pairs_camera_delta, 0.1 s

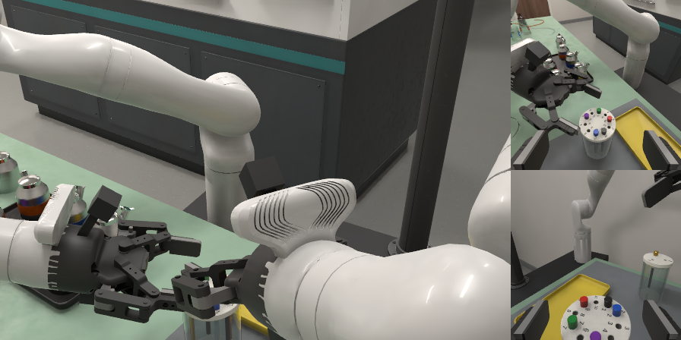R -79 119 659, 98 14 10, 1 51 -86, 85. L -15 86 536, -38 0 93, 90 -23 37, 85. Camera 1431, 0 -86 -51

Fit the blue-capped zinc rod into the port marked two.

R: position x=-27 y=-29 z=-17 rotation rx=+0.0 ry=+0.1 rz=-0.2 | L: position x=+0 y=+0 z=+0
